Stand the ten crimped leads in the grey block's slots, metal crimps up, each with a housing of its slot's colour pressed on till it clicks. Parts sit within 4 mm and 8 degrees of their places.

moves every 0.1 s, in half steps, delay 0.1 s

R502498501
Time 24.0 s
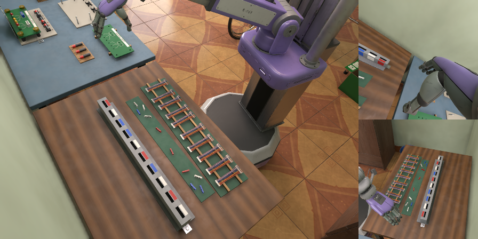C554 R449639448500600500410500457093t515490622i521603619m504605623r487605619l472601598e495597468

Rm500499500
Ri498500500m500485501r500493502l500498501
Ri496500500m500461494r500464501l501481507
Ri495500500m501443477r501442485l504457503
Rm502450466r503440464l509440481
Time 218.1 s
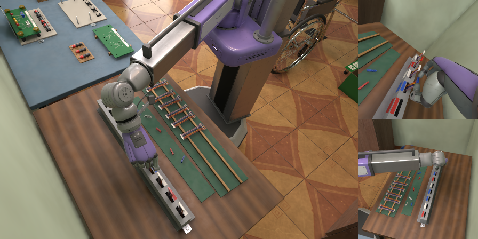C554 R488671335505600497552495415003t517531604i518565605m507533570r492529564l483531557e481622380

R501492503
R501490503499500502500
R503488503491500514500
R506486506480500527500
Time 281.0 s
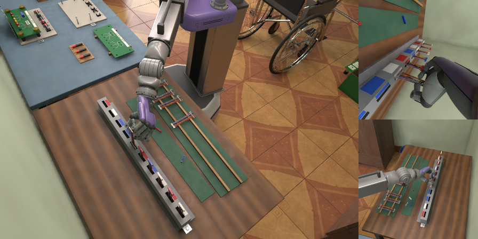C554 R472671356434554449563503422000t518533604i519561604m507535581r492530574l483532566e491637427

R499520502
R499530502
R501534503
R501534504499500502500
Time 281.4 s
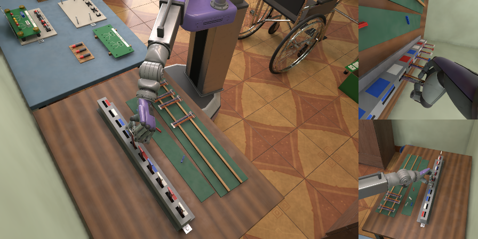C554 R472675356434554449563503422000t518533604i519561604m507535581r492530574l483532566e491640427

R501528504
R501518503499500502500
R501510503499500502500t499501499
Rt500501500i500499500
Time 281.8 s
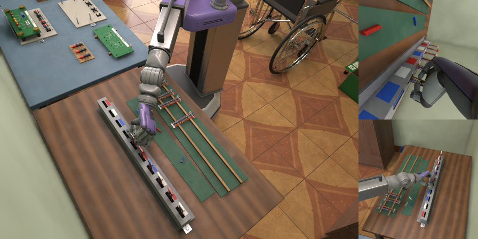C554 R472681357433554449563503422000t518533604i519561604m507535581r492530574l483532566e491645428

Rt500499500i500501500r500499500
Rr500500501
Rt500498500i500501500r500501500
Rt500496500i499505501m500501502r500501501l500500502
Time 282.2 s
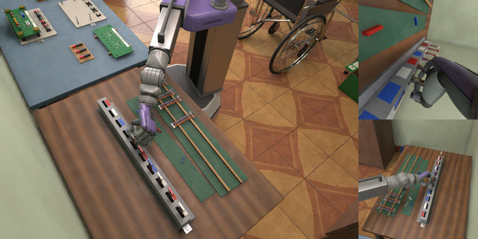C554 R472681357433553448563504422001t518532604i519562604m507535581r492530575l483532566e491646428

Rt500495500i499506501m500501503r499501502
Ri499505501m500501504l500501502
Rr500500502l500501502
Rm500500502r500500501l500501502
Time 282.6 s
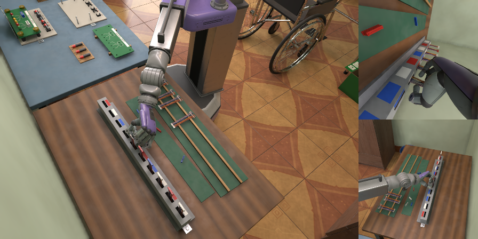C554 R472681357433553448563504422009t518527604i518567605m507536585r491531577l482532568e491646428

Ri500501500
Rm500500501
Rl500500501
hold
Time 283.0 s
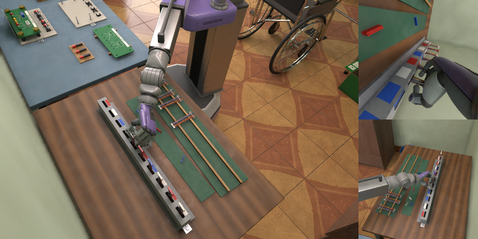C554 R472681357433553448563504422010t518527604i518568605m507536587r491531578l482533569e491646428

Rl500500501
hold
R504498506
R515494511
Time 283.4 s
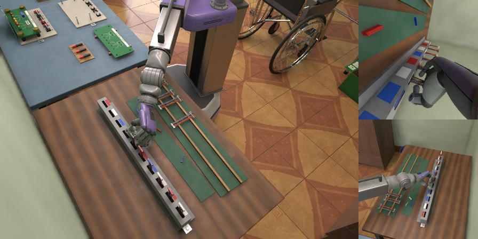C554 R472681357433553448563504422010t518527604i518568605m507536587r491531578l482532570e491646428

R522490522501502496500
R527486532508504490500
R525488544515508480500
R520492553520512473500
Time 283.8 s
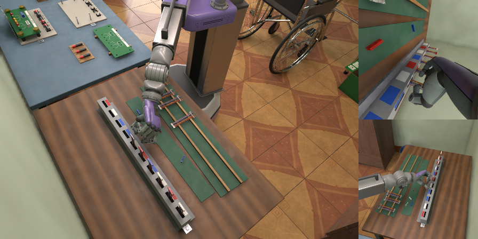C554 R476680361434557451561503421010t518527604i518568605m507536587r491531578l482532570e494644431

R514496566522514467500
R509498575520514465500
R502504583520514465500
R497508585520514465500
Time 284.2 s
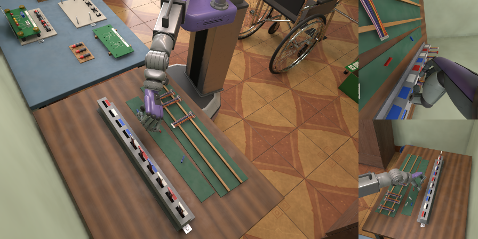C554 R479680374445576465555502416010t518527604i518568605m507536587r491531578l482532570e494637437

R492512586518516464500
R490516587517516461500
R487518582516516463500
R485520577515516463500
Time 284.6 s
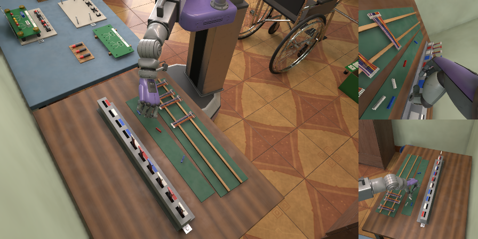C554 R479684391463591480546499411010t518527604i518568605m507536587r491531578l482532570e489634448

R486522567515516463500
R487524557513516462500
R487526544511516461500
R487526532511516461500
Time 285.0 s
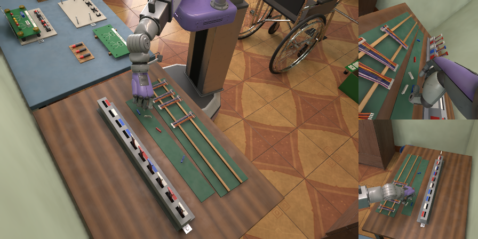C554 R477689404485598491536497407010t518527604i518568605m507536587r491531578l482532570e481636456

R492520518508512469500
R496510507
hold
hold
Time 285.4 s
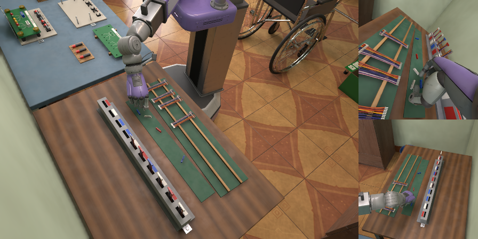C554 R476692407501600496529496404010t518527604i518568605m507536587r491531578l482532570e474640458

hold
hold
hold
hold
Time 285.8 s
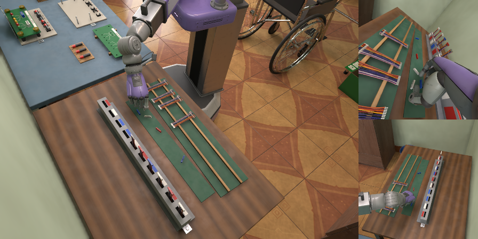C554 R476692407501600496529496404010t518527604i518568605m507536587r491531578l482532570e474640458

R499510502
R501522504500502500500
R501526504
R501520503
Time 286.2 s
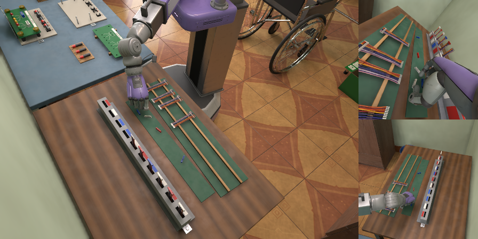C554 R476695407501600496528496404010t518527604i518568605m507536587r491531578l482532570e474641458

R499512502
R499506502
R499502502
hold
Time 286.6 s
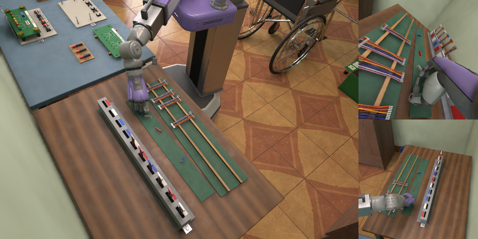C554 R476698407501600496528496404010t518527604i518568605m507536587r491531578l482532570e474644458

Rt500504500i500497500
Rt500501500i500499500
Rt500503499i500497499m500499497r500499497l501500498
Rt500501500i500498500m500501500r500499500l501500501
Rt500499500i500499500m500501501r500500501
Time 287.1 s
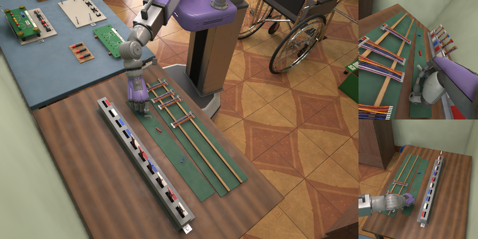C554 R476698407501600496528496404007t518529604i518567605m507536586r491531577l482532569e474644458

Rt500502499i500497499m500500499r500500498l501500500
Rm500498496r500499496l501499497
R499496502t500503499i500497499l501499496
Rm500498496r500499496l501499496
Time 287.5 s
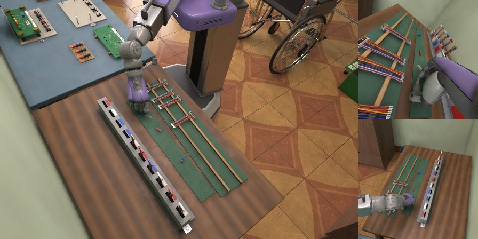C554 R476698407501600496528496404006t517530603i518565605m507536585r491531577l482532569e474644458

Ri500496499m500498496r500499496l501500497
Rt500503499i501496498m500499496r500499496l501500497
Rm500499496r500499496l501500497
hold
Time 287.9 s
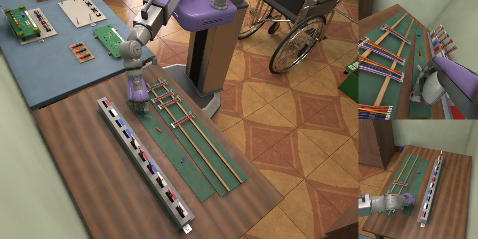C554 R476698407501600496528496404004t518530604i518565605m507533580r492530573l483531564e474644458

Rt500504499i501495498m500500498r500500497
R499494502t500507497i501492496m500500498r500500497
R500488500t501509496i502490495m500500497r500500496l501500498
R501472498m500499496l501500497
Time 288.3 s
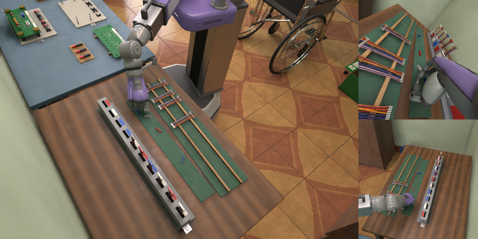C554 R476697407501600496528496404003t518530604i518565605m507533576r492529569l483531561e474644458

R502456494497498503500m500500496r500500496
R502438482495494509500i501491496m500500497r500500496l500500498
R503428467494490513500t500508496m500500498
R504420442492488516500i501492496
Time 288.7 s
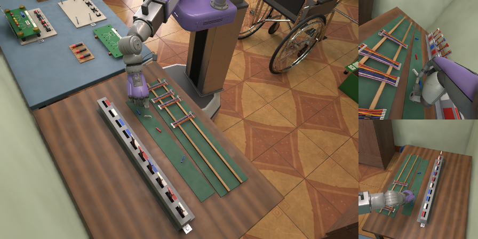C554 R477690406499600494530495405003t518530604i519565605m507533571r492529566l483531558e475638457

R506420424490488518500m500500499
R505430409490488518500t500507497i501492496
R503440402490488516500
R503450398490488516500
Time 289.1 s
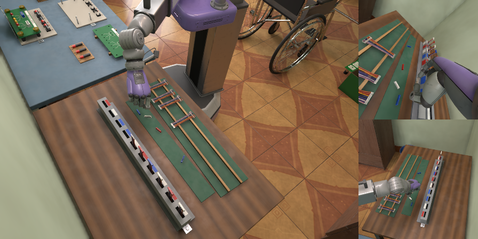C554 R477676392488599489538494408003t518530604i518565605m507533570r492529564l483531557e477626446

R500458399489488515500
R499470409489488515500
R494478418489488515500
R491486432489490515500t500506497i501493497
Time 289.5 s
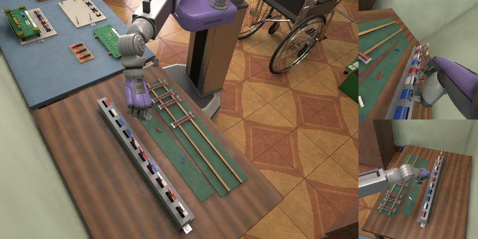C554 R477668372479596482546493411003t518530604i518565605m507533570r492529564l483531557e478620429

R489494444489490513500
R488502460490490511500
R487506475491492509500
R491504489
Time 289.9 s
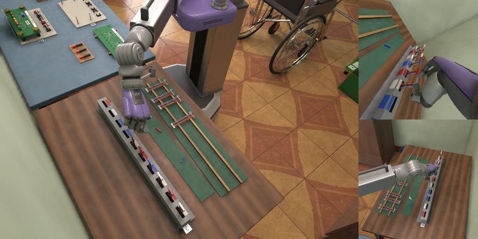C554 R475666360472593474553492415003t518530604i518565605m507533570r492529564l483531557e477621419

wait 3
R499498502
hold
hold
R501502503496498507500
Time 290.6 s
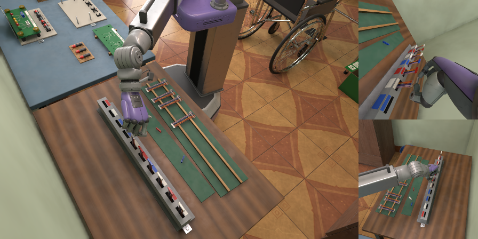C554 R473667358471591471554491417003t518530604i518565605m507533570r492529564l483531557e477622418

R503506505492496516500
R503510505491494520500
R501510504489496521500
R501512504483498526500
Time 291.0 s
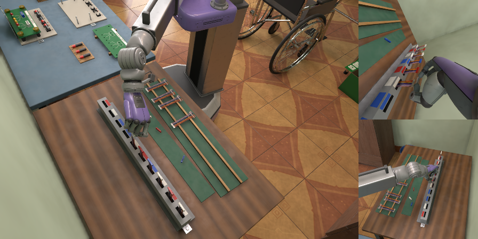C554 R474668358464587467557493418003t518530604i518565605m507533570r492529564l483531557e479624420

R501512504480500529500
R501508503485500520500
R498504499
R496500499
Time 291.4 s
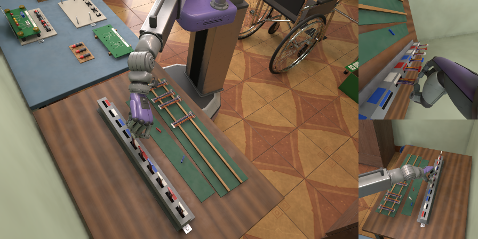C554 R473670358451576458559493419003t518530604i518565605m507533570r492529564l483531557e485630425

hold
R497498501
R498498499
hold
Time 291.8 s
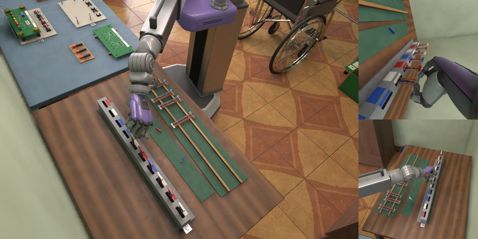C554 R473671358451576458559493419003t518530604i518565605m507533570r492529564l483531557e484631425

hold
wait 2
R499498504
hold
hold
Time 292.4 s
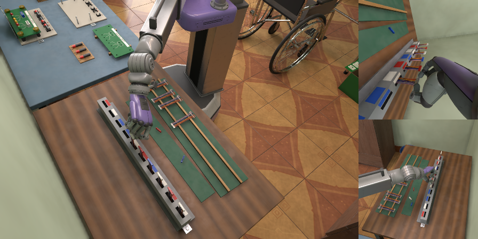C554 R472671357451576458559493419003t518530604i518565605m507533570r492529564l483531557e484631424

hold
R500498500
R503496499
R503496499
hold
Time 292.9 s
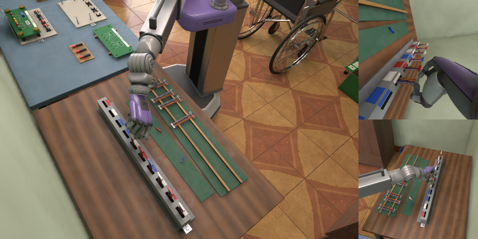C554 R473671357451576458559493419003t518530604i518565605m507533570r492529564l483531557e484631424

R500498500
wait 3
R501496504
hold
R500496506
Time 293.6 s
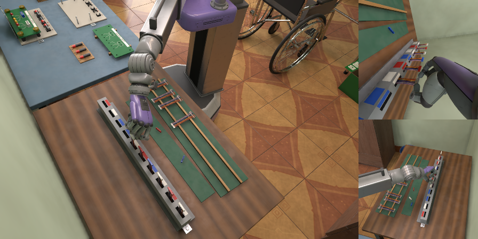C554 R473671357451576458559493419003t518530604i518565605m507533570r492529564l483531557e484631424

R500496506
R502494507
R503492505503500499500
R501488503510500489500
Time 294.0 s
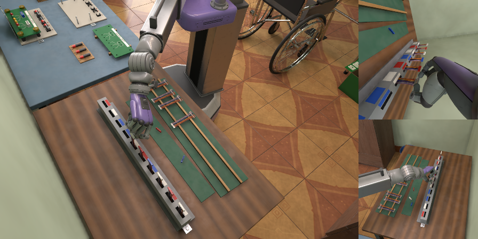C554 R473670358451576458559493419003t518530604i518565605m507533570r492529564l483531557e484630425

R499484502516500478500
R497482501517500474500
R500486500515502475500
R500488500511504479500
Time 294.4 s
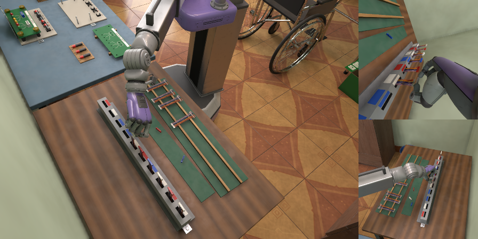C554 R473668358460584464558493419003t518530604i518565605m507533570r492529564l483531557e481625422

R498490499509504480500
hold
R499496502502500494500t499506497i502492496
R501498503501500498500
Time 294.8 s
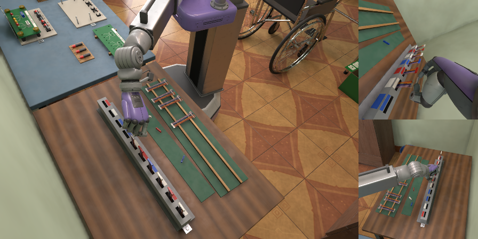C554 R473667358470591471555491417003t518530604i518565605m507533570r492529564l483531557e477622419

hold
hold
hold
hold
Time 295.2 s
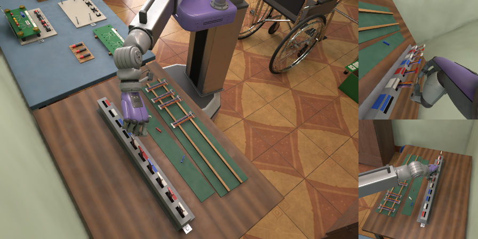C554 R473667358471591471555491417003t517531604i519565605m507533570r492529564l483531557e477622418

hold
R501506504490504511500
R503514505478506522500
R502518507473504531500
R501514504475502530500
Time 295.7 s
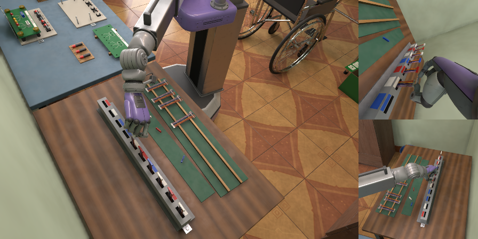C554 R473669358462585464554489417003t517531604i519565605m507533570r492529564l483531557e480625421

R499510502484500522500
R498504499
hold
R496500501
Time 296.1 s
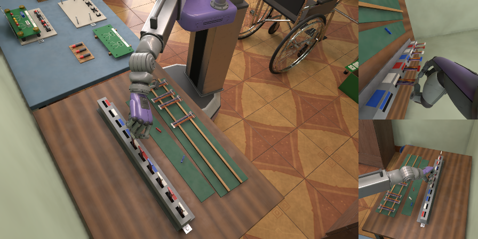C554 R473671358452576457555488418003t517531604i519565605m507533570r492529564l483531557e485631426

hold
R498498499
hold
hold
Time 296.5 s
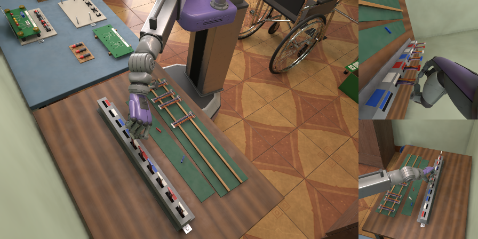C554 R472671357452576457555488418003t517531604i519565605m507533570r492529564l483531557e484632425

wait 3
R499498504
R499498502
hold
hold
R502498501
R503498499
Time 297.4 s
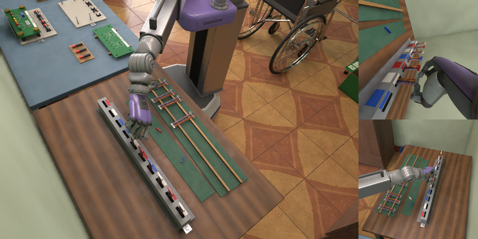C554 R472671357452576457555488418003t517531604i519565605m507533570r492529564l483531557e484632425

Rt501506497
hold
hold
hold
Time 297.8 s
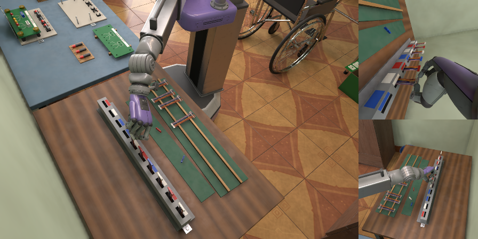C554 R473671357452576457555488418003t518530604i519565605m507533570r492529564l483531557e484632425

R499496502501500496500
R497496501505500491500
R495496503509500486500
R495496503511500485500
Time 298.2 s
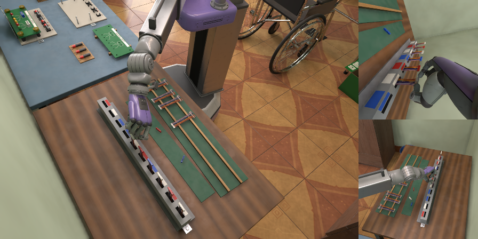C554 R473671357454578458555488417003t518530604i519565605m507533570r492529564l483531557e484631424

R497496501512500483500
R497494501513500481500
R497496501515500480500
R496496501515500480500
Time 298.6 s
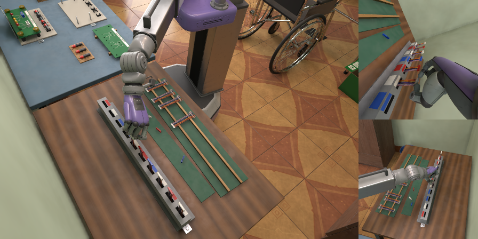C554 R472671357464587465553489416003t518530604i519565605m507533570r492529564l483531557e479628421

R496498499515500480500
R496496499516500478500
R498496499516500478500
R496496499516500476500
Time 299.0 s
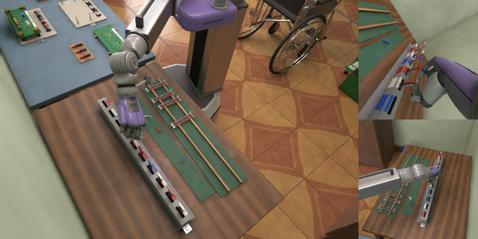C554 R472671357477594475552490415003t518530604i519565605m507533570r492529564l483531557e474625417

R496496501516500476500
R496498499516500476500
R498498499516500476500
R498498499518500479500
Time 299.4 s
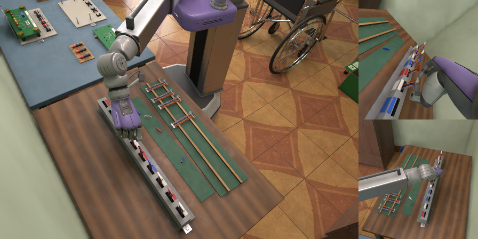C554 R472671357492599486550492414003t518530604i519565605m507533570r492529564l483531557e467623411

R497498501516500478500
R497498501515500482500
R497498501508500488500
hold
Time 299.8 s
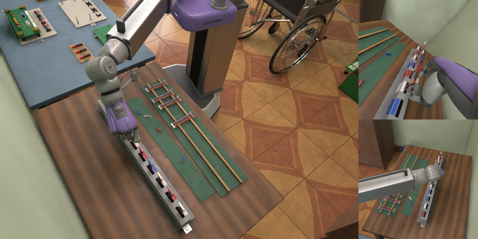C554 R472671357505600496549494413003t518530604i519565605m507533570r492529564l483531557e461623406

R501496503501500498500
hold
hold
R501502503
R501508503
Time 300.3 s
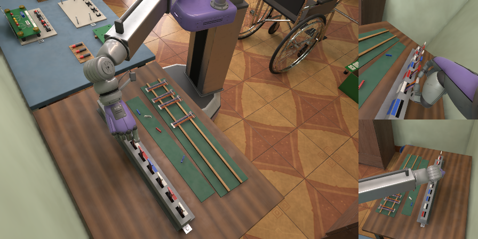C554 R472671357507600497549494413003t518530604i519565605m507533570r492529564l483531557e460623405

R501512503
R501512503
R499516502
R499518502t501507498
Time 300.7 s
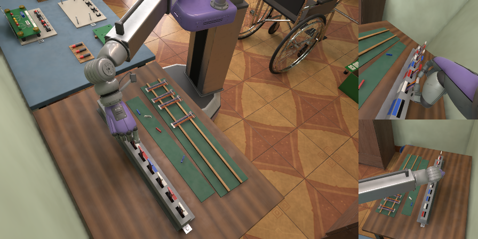C554 R472673357507600497549494413003t518530604i519565605m507533570r492529564l483531557e460624405

R499518502t501509497i501490496
R499514502t501512495i501488495
R499508502t501514493i502486494
R499500502t501515493
